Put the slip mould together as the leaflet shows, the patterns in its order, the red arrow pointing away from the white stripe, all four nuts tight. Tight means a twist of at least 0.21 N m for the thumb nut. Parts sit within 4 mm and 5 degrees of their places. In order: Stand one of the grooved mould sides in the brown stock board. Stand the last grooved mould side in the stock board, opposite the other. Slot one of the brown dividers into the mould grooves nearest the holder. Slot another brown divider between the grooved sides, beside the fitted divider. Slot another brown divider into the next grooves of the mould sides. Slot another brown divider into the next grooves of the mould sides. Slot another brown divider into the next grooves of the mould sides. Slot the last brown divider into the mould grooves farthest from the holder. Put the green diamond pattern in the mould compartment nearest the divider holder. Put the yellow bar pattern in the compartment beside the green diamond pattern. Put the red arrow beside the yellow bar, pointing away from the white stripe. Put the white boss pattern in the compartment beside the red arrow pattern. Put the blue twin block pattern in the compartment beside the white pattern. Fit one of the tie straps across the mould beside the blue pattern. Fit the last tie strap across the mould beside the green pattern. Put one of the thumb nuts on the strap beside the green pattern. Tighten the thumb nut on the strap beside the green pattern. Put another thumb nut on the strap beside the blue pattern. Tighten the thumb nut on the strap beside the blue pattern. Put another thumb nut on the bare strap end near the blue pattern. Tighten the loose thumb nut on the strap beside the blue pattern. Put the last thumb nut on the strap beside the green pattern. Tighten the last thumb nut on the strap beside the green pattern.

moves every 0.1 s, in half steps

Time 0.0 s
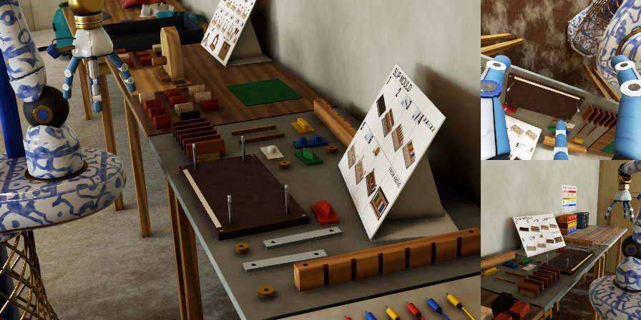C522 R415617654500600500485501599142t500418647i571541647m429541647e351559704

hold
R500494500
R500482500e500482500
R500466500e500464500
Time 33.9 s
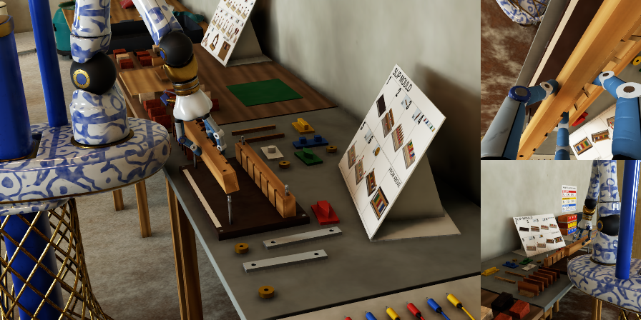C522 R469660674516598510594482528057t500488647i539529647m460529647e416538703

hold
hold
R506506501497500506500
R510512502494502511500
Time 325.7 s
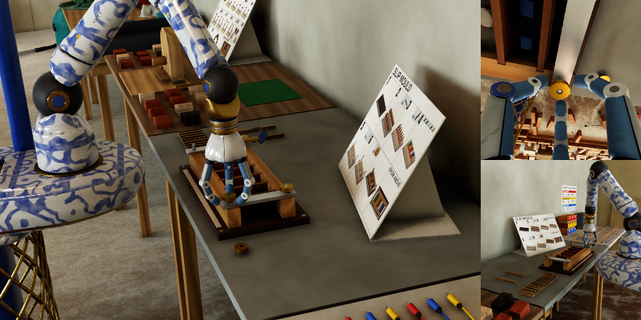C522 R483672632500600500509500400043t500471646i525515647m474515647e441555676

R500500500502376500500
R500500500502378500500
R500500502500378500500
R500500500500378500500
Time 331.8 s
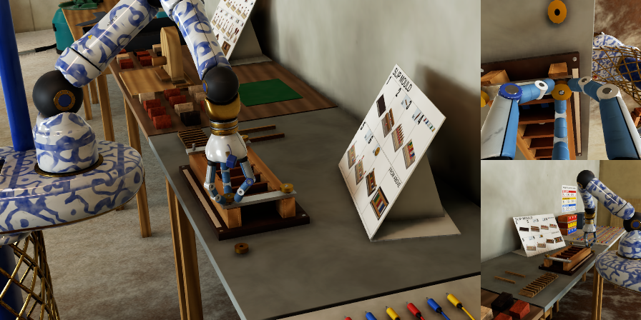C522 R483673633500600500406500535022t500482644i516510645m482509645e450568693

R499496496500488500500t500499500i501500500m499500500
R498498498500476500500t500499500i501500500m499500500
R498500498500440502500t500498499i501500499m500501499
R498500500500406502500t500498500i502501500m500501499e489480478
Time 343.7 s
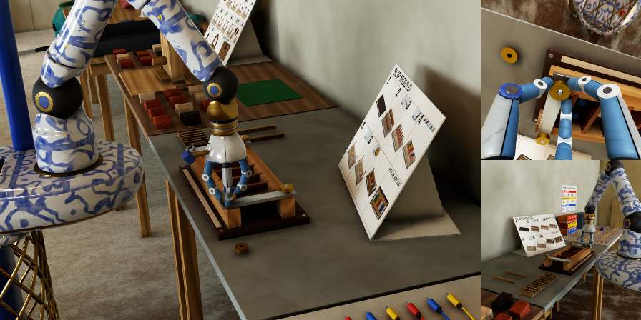C522 R483673633500600500506500600025t500480646i516509645m488520645e432550653

R503498496498610500500i476486483m518474484
R503498496498610500500t500521489i478487485m512479489
R498498498500612500500t500520489i476489485m507479491
R492498501502612500500t500522489i474486484m505481493e511502530
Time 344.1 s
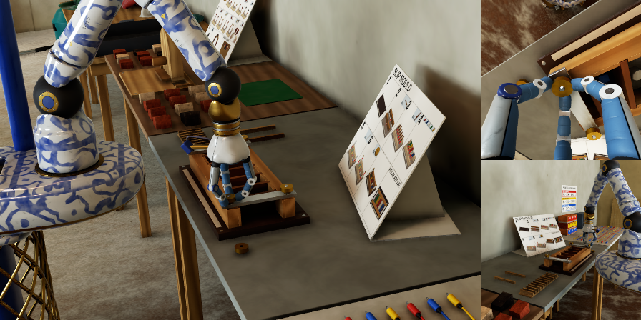C522 R485673631501600499575500566021t500479646i516516645m492508642e434551658

R487498508502612500500i477480484m514488488
R487498516502612502500t500521490i484478487m514496492
R490496525504612501500t500517492i498488498m508501498
R499498520502610500500t500512495i505492503m507504500
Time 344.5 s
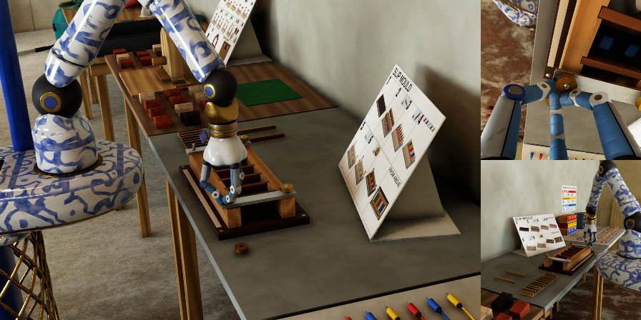C522 R483673630500600499600500492006t500486644i494508635m493495638e437552664

R505498519502610500500t500509496i509494504m504506501
R507500519500610500500t500506497i512495505m501508502
R509500518500602500500t500504498i514496506m499509503
R512502516500566498500t500503499i516496507m497509504
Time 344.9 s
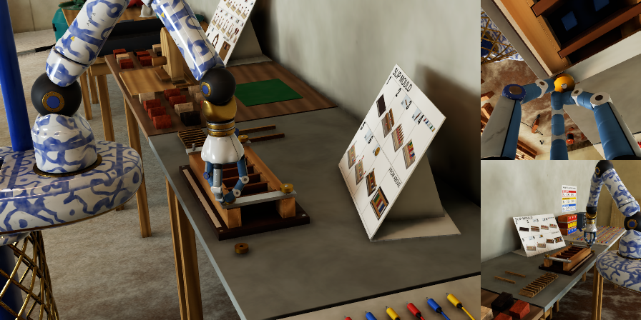C522 R481673631499600500565500424009t500483646i496511638m491500641e439553670

R514502512t500502499i516496507m497508504
Rt500502499i518497507m497506503
Rt500502499i518497507m497504502
Rt500502499i517499508m498503501
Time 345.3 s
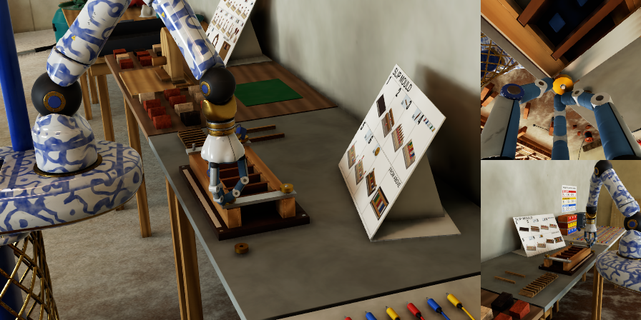C522 R482673631500600500556500417017t500480647i495512637m486506645e439553671

Rt500500499i521500509m496504501
Rt500493499i527503509m491507501
Rt500489499i531506509m488508501
Rt500490500i532506509m489507501
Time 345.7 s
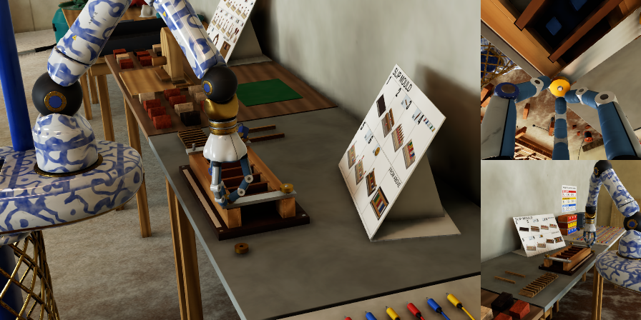C522 R483672632501600499556499417031t500473647i506516641m478513646e439553671

Ri529504506
Rt500498500i512500501m497502500
Ri504499501
Ri499498500
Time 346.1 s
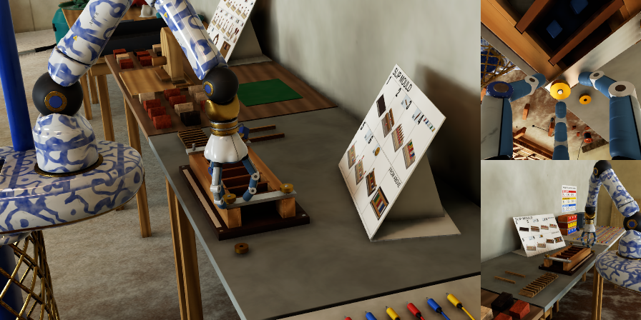C522 R483673633500600500557500418052t500467647i531518647m471517647e439553671

Ri497498500
hold
hold
Rt500501499i498499499m502499499
R500500500500498502500t500505499i494497498m507496498
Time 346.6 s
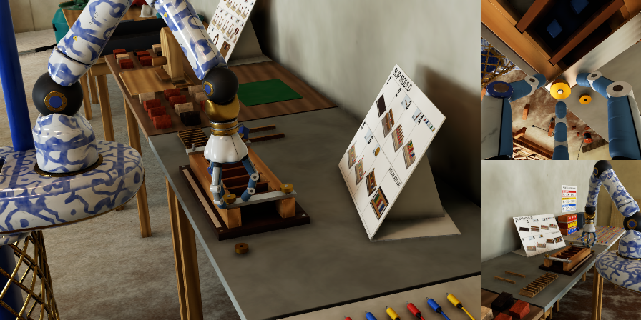C522 R483673632500600500557500418049t500468646i528516646m472516646e439553671

R498502500500490502500t500509497i489494496m511493496
R498502498500482500500t500512496i485492494m515491494
R497500495500474500500t500497502i503502502m496502502
R497500495500472500500t500493503
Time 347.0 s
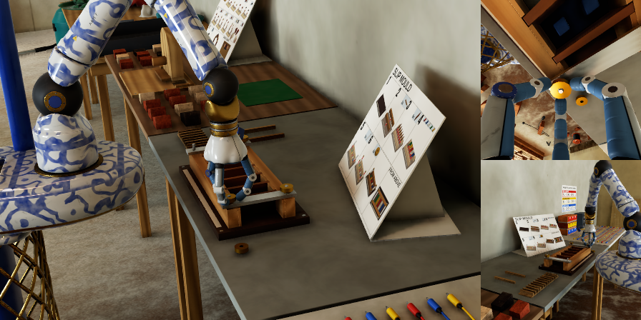C522 R483673632500600500568500427034t500473645i522513645m480511644e439553670

R496500497500480500500t500492503i509505504m490506504
Rt500497501
hold
hold
Rt500506500i497498501m505497500
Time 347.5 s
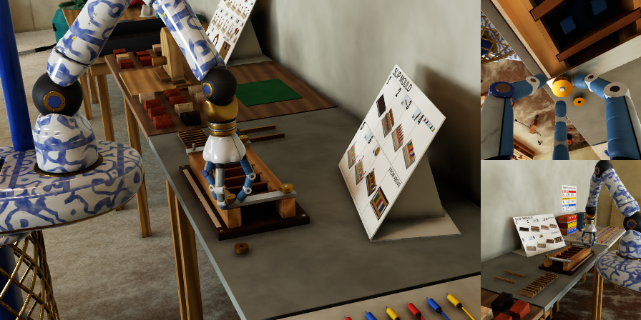C522 R482673632500600500573500431045t500468647i525515646m473515647e438553669

R502502502500502500500
Rt500507499i496498500
Rt500506500i495497500m505497500
R498504500502502500500t500506500m505497500
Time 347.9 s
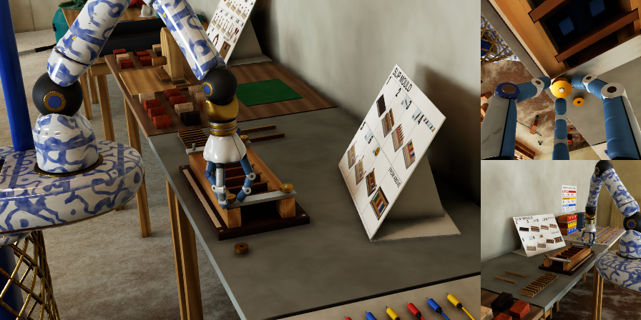C522 R483673632500600500572499431033t500476647i522513647m478512647e438553669

Rt500505500i496497500m505497500
R498502500500504502500t500500499i501500500m505497500
Rm505497500
R500504500500508502500m505497499
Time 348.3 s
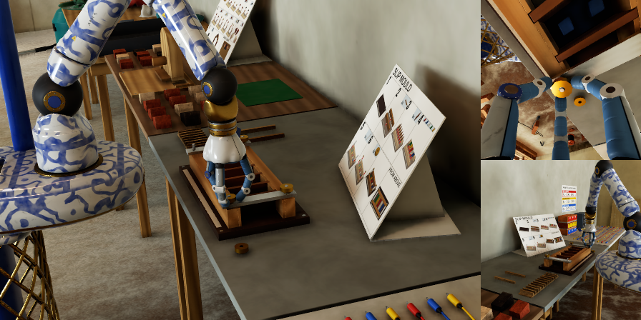C522 R482673632500600500571500429028t500477647i521513647m484509647e438553669

R500502500500520500500m505497500
R498502502500550500500t500504498i495497498m506497497
R497502504500572500500t500514494i483491492m517490489e513510529
R499502504500554502500t500522489i473485484m526483479
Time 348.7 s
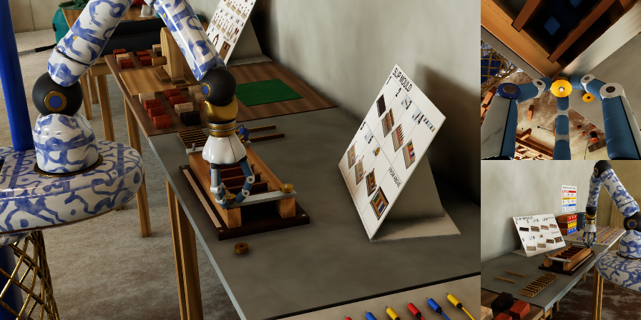C522 R482673632500600500546500411025t500479646i520511646m488512647e440554672

R501500504500522502500t500523488i472485482m527478477
R500500502500506500500t500523488m522476479
Rm519477482
hold
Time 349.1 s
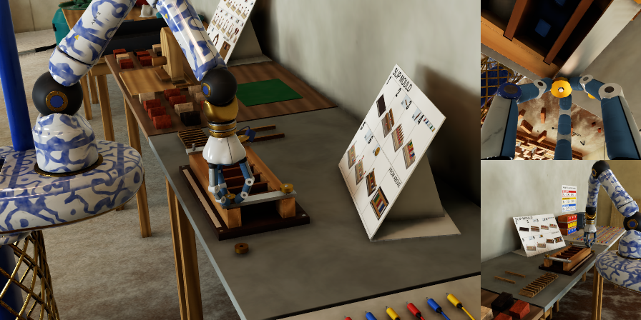C522 R482673632500600500536500407021t500479645i519510645m493512645e441554673

R500500502500506500500m519477482
R499500504500544500500
R501498506500578500500m518476482
R501498506500562500500
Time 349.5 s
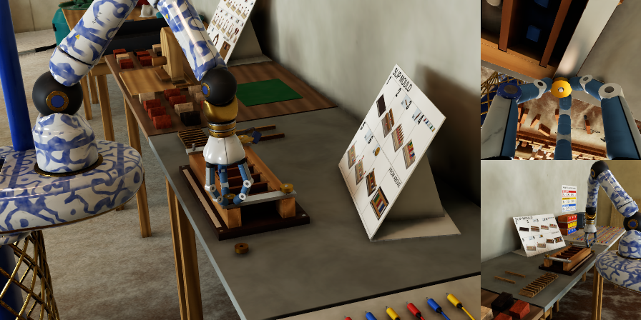C522 R482673632500600500517500401021t500479645i519510645m493512645e442555676

R501500504500526500500
hold
Rm518475482
R502498502498508500500
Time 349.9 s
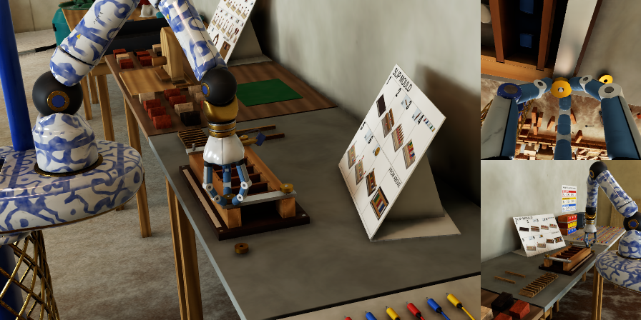C522 R482673632500600500497500400021t500479645i518510645m493512645e442556677

R501498504498544500500
R503500507500578500500m517474482
R503498505500562500500
hold
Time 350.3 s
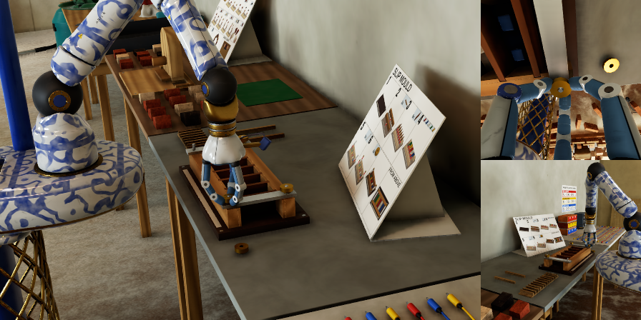C522 R482673633499600500461500408021t500479646i519509645m492512645e443557680

R504498503500506498500
Ri473487483m516473482
hold
R504498503498508500500
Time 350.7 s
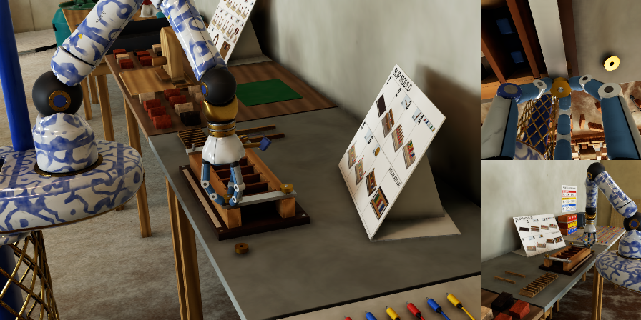C522 R482673633500600501459500409021t500479646i519509645m492512645e443557680

R503498505498536500500t501524487m515472482
R505500505498562500500
R505500505500550500500
Rt501524487i472489483m515471482
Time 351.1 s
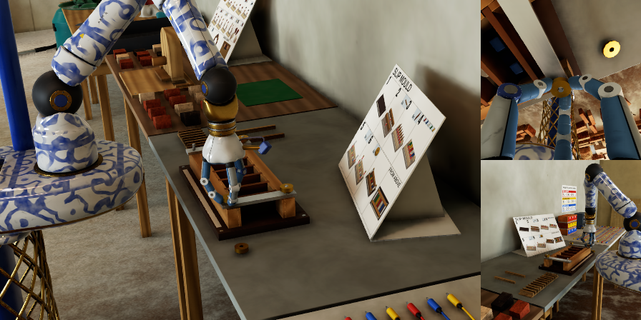C522 R482673633500600500434500425021t500479645i519508645m493512645e445559683

R506500503500506500500
Rt501524487m514470482
hold
R506498503498508500500
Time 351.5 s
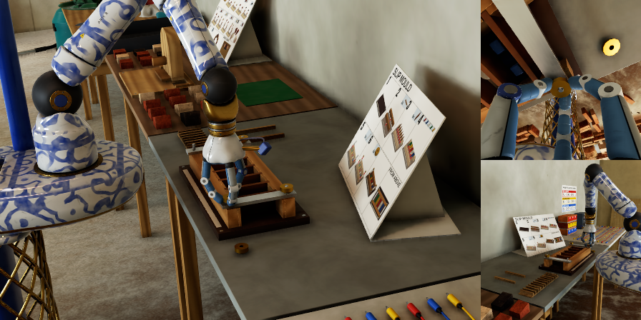C522 R482673633499600500433500426021t500479645i519508645m492512645e445559683

R506498503498538500500t501524487i472490483m513469482
R508500503500564500500
R508500503500550498500
R506498503498522498500t501524487i471492483m513468482
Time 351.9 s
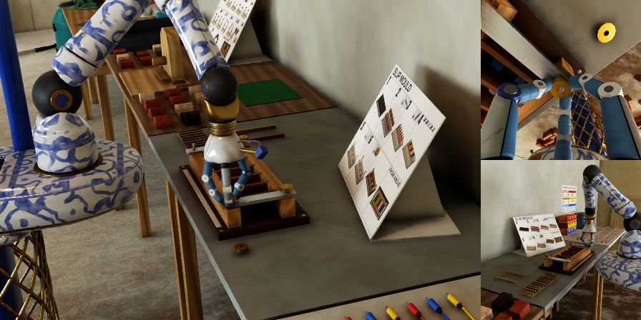C522 R482673633499600500415500448022t500479645i520508645m493513645e446561686

R506498501
hold
R506498501500506500500
R506498501500524500500
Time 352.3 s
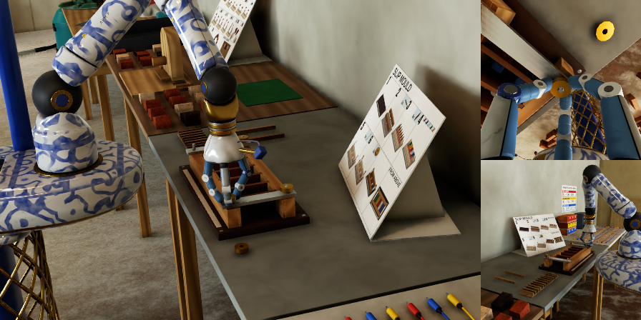C522 R482673633500600500413500450022t500479645i520508645m493513645e446561686

R508498501500542500500
R506500501498534500500t501524487i470494483m512466482
R506500501t501524487i469494483m512465481
Rt501524487i469495483
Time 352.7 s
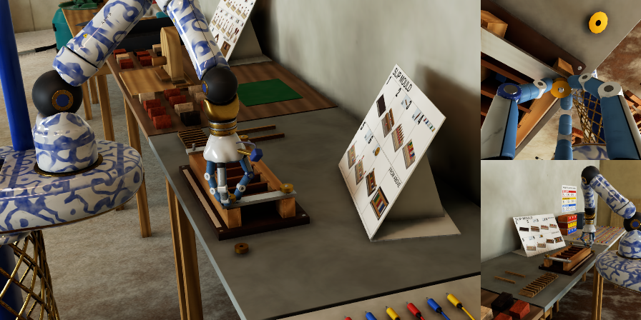C522 R482673634499600500406499466022t500479645i520507645m494514645e447562688

Rt501524487
Rt501519491i476492488m510472487
Rt500506497i491499497m505491496
Rt500499500i500501500m499500500
Ri500501500m498500500
Rt500498500i501501500m497499500
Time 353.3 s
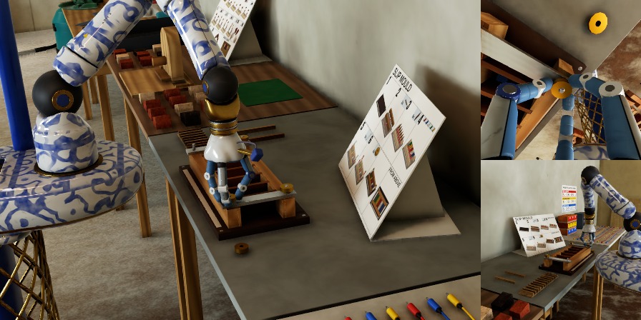C522 R483673633500600500405499467027t500478646i522508646m493518645e447562688

R502498500t500498500m497498500
Rt500494500i505504500m492500500
Rt500489500i508507500m482505500
Rt500492501i507507501m480505500
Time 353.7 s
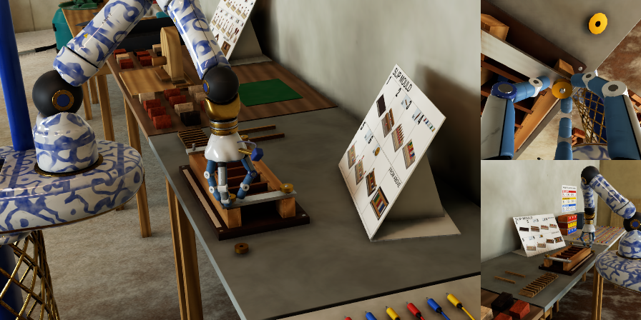C522 R483673634500600500405499468038t500472646i526512646m485518645e447562689

Ri503505501m485499501
Rm494496501
Ri499501500
hold
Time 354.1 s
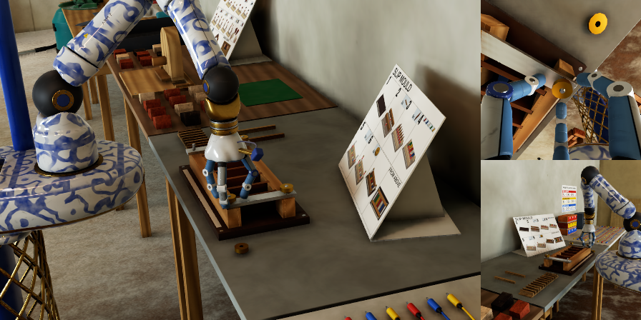C522 R483673634500600499405499468051t500467647i529517646m471517646e447562689

hold
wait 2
R500478498500498500500t500501500i498499500m501499500
R501456494502488500500t500506499i493496498m507496498
R504458478502460500500t500511496i486492495m514492495e485482481
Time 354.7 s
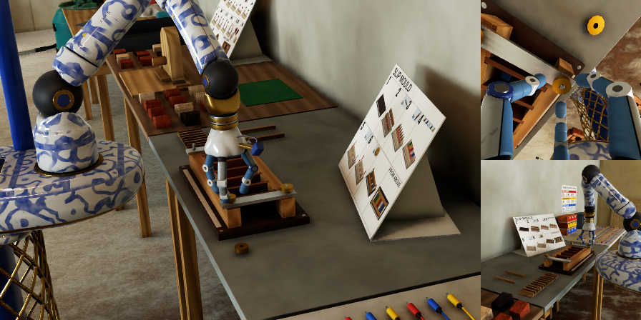C522 R483669633500600500406500465046t500469646i527515646m473516646e445560688

R509472461500430500500t500513496i484491494m516491494e494486463
R510490451500412500500t500496501i505503502m496502502e503492448
R511500447500404500500i510506504e506494440
R511506445502402500500t500491503e508500439
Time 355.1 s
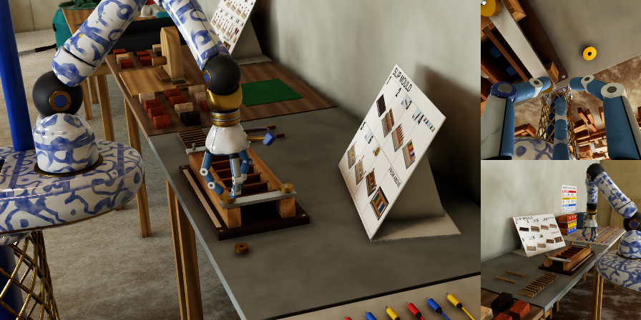C522 R485666624500600500442500419037t500472645i522513645m478513645e444558678

R511506445502400498500e508502439
R509506447500400498500e506502440
R509510449500404498500
R510532455500418500500
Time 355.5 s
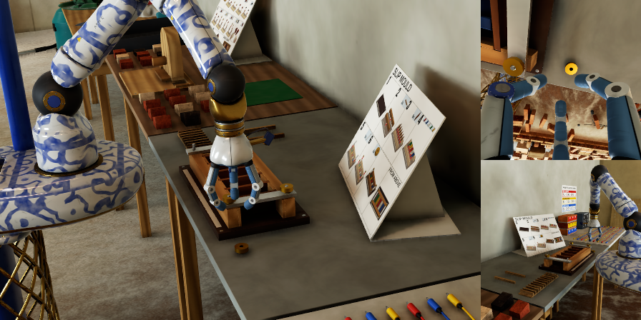C522 R487667614500600500502500400045t500469647i526515646m474515646e446559666

R508554465500438500500
R505556483500464498500
R499542494500486498500
R498522500
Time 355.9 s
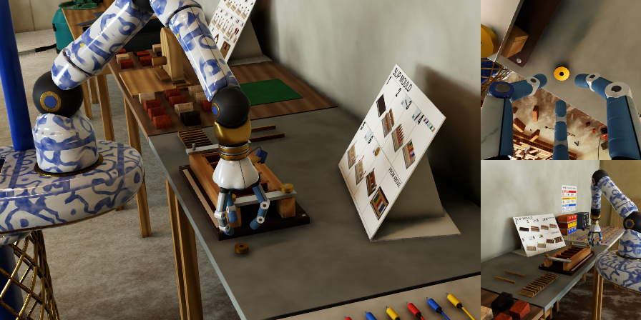C522 R488677608500600501539501408045t500469647i526516646m474515646e450564658

hold
hold
hold
R502514500
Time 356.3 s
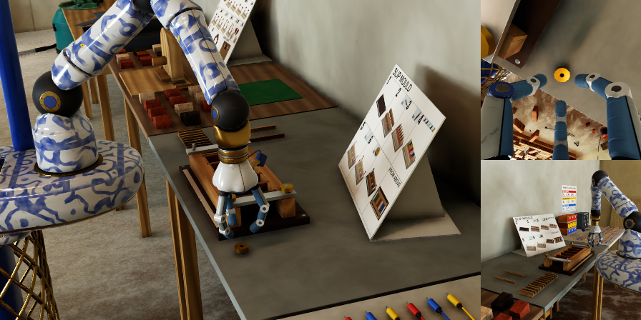C522 R488679608500600501539501408045t500469647i526516646m474515646e450564658

R502530500498500500500
R502542500
R502544500
R502536500
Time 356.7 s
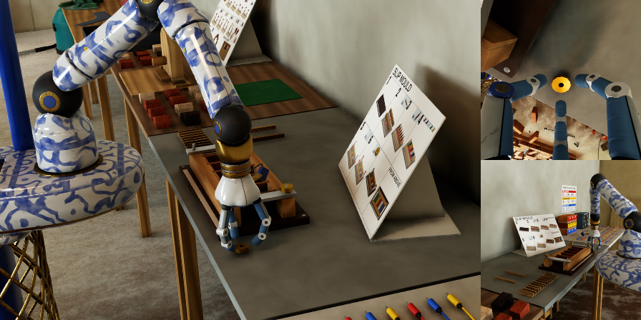C522 R489688608500600500539500408045t500469647i526516646m474515646e454569656

R500526500
R500514502
hold
R500500500
hold
Rt500503500i498499500m502499500
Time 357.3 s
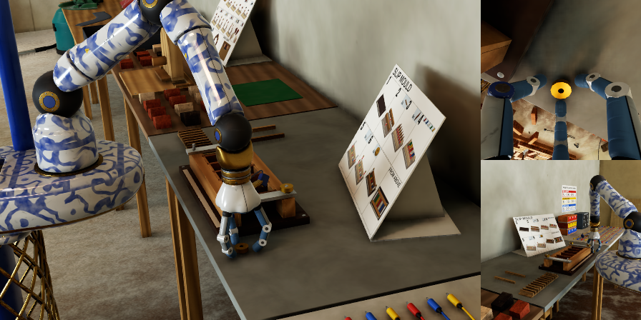C522 R489690608500600500539500408045t500469647i526516646m474515646e455570655

Rt500508500i493496500m507496500
Rt500504500i498498500m502499500
Rt500507498i491495497m509495497
Rt500502500i499499500m502499500
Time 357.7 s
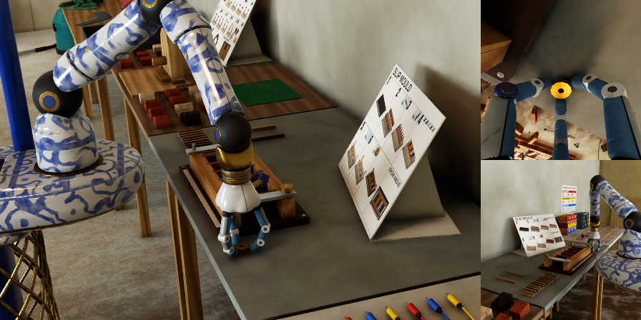C522 R489690608500600500539500408034t500475646i522512646m479512646e455570655

Rt500504501i497498501m503498501
Rt500503501i499499501m502499501
Rt500503500i497498500
Rt500508497i491495496m509495496
Rt500509496i489494495m511494495
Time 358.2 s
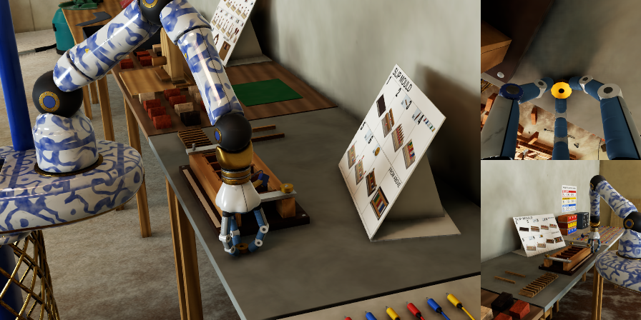C522 R489690608500600500539500408025t500480647i518510646m482510646e455570655

Rt500507497i491495496m509495496
R500500500i492495496
hold
Rm508496496
Rt500505498
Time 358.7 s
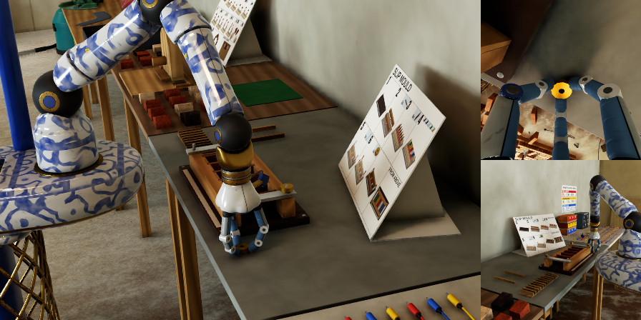C522 R489690608500600500539500408024t500481646i518510646m483510646e455571655

hold
hold
R500476500t500507497i491495496m508495496
R500448500500498498500
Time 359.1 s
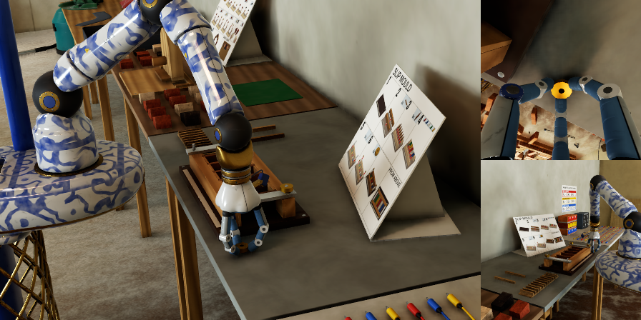C522 R489689608500600500539500408024t500480646i518510646m483510646e454570656

R497416506500494498500i490495496m509495496
R493400515500484500500
R487410544500452502500t500508496i490494495m510495495
R480434572500422502500i489494495
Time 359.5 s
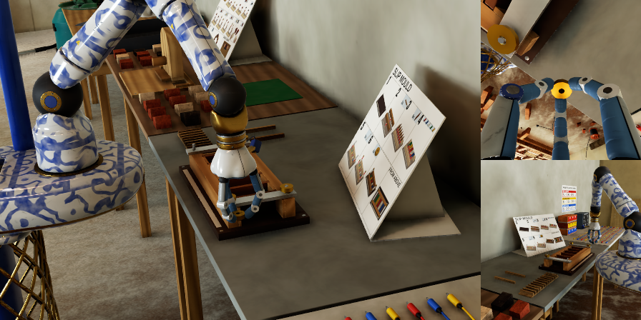C522 R487670612501600500554499416024t500481646i518510646m483510646e444558661

R477464587500404502500t500508497
R474484593500396502500t500508497i488493494m512494495e447462528
R474494595500394502500t500509496i487492493m513493494
R472494595502394502500m512494494
